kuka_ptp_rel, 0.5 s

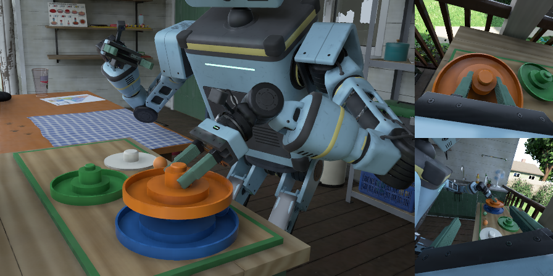R joints 14 43 53 143 -46 71 -54, 293 -265 264, 33 94 -7, 89 -28 37, 110. L joints 76 51 -41 119 -138 63 33, 610 223 114, 77 -30 -56, -36 -93 0, 47. Torso joints 359. Camera 1124 703 381, -75 -61 -27, -64 77 4

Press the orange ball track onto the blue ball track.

R: PTP_REL {A1 0.02, A2 0.06, A3 -0.10, A4 -0.03, A5 -0.05, A6 -0.05, A7 -0.01}
L: PTP_REL {A1 -2.37, A2 -0.13, A3 -0.43, A4 -0.69, A5 -2.01, A6 -2.26, A7 -0.01}
L: GRIP(36.3)
